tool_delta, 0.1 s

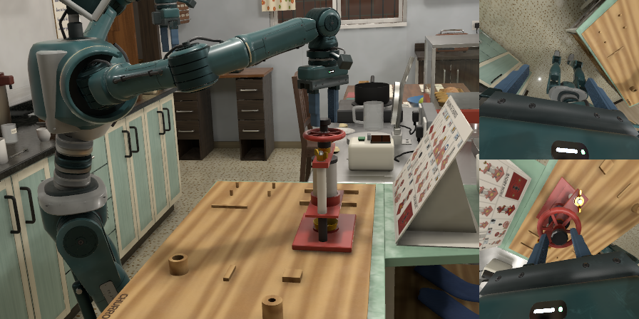R 171 275 1274, 0 100 0, -79 0 -61, 43. L -219 148 1811, 0 100 0, 36 0 -93, 110. Base. Camera 1442, -2 27 96, 100 6 0

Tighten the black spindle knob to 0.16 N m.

R500500500500500446500 L500500500
